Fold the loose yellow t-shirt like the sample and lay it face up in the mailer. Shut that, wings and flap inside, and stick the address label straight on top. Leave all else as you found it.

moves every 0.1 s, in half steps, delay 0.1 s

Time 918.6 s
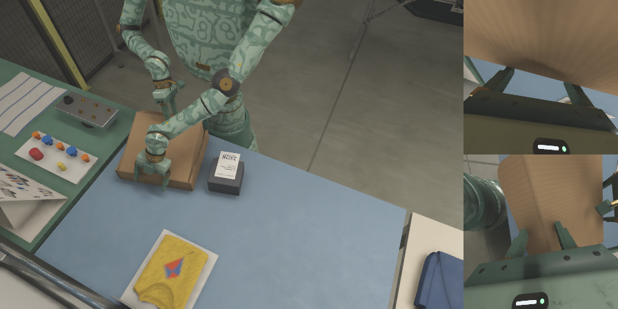C556 R437732452511591460477463410055e391687535 L420751388470589467593519468100e494669435

R498500492
R498500492
R498500490
R498502490 L500500502500502500500
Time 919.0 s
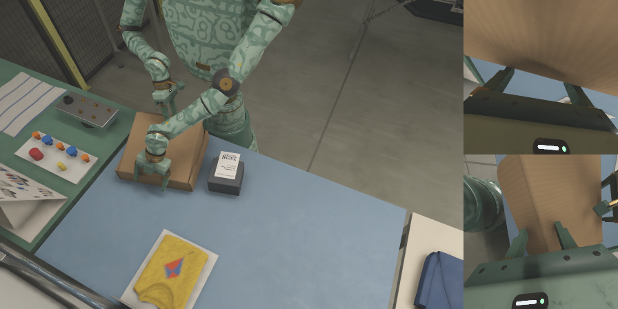C556 R436732451511591459476463410055e391687534 L420751388470589467593519468100e494669435

R498502490
R498500492
R498500492
R498502492
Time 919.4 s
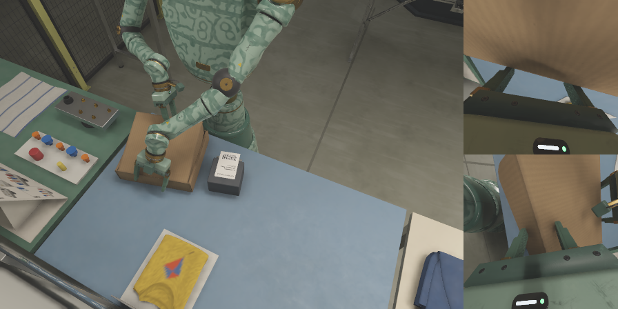C556 R436732450512591460476463410055e391687533 L420751388470589467593519468100e495669435

R496502492
hold
hold
R498500496 L502502502
